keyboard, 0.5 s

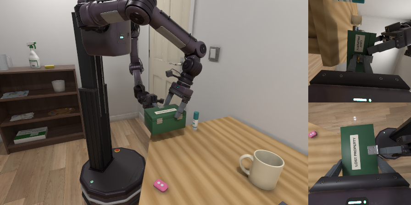R 82 304 689, -39 91 -16, -39 0 92, 100. L 30 337 741, 40 1 -92, 0 -100 -2, 18. Camera 1233, 1 36 93, 100 -2 0

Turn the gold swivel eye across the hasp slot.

R> d1 s1 x12 L> a18 r5 w41 z47
